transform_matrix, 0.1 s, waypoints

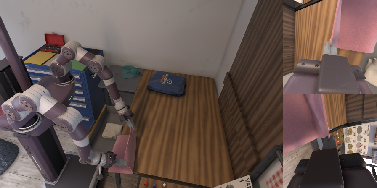R 555 -170 900, 84 26 -47, 49 -1 87, 3. L 548 88 911, 60 -39 -70, -76 1 -65, 3. Base. Camera 717 -688 1865, -12 76 -64, 98 18 3
right matrix: -0.219 0.490 0.844 0.555 0.967 -0.008 0.256 -0.170 0.132 0.872 -0.472 0.900; gripper: 0.003
left matrix: -0.262 -0.757 0.598 0.548 -0.920 0.010 -0.391 0.088 0.290 -0.653 -0.700 0.911; gripper: 0.003
base: 0.000 0.000 0.000

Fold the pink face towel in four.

right matrix: -0.218 0.488 0.845 0.525 0.967 -0.010 0.256 -0.175 0.133 0.873 -0.469 0.880; gripper: 0.000
left matrix: -0.260 -0.756 0.601 0.518 -0.921 0.008 -0.389 0.082 0.289 -0.655 -0.698 0.891; gripper: 0.000
base: 0.000 -0.001 0.000
